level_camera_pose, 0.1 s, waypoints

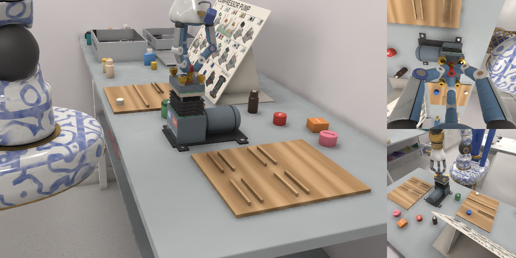R -1 226 860, 1 100 -1, -99 1 11, 13, tips 0 -14 146, 12 7 146, -14 7 146. Base. Camera 406, 1 40 92, 100 -3 0
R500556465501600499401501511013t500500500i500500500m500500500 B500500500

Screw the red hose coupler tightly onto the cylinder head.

R500556465501600499412501547000t500509496i487492492m513493493
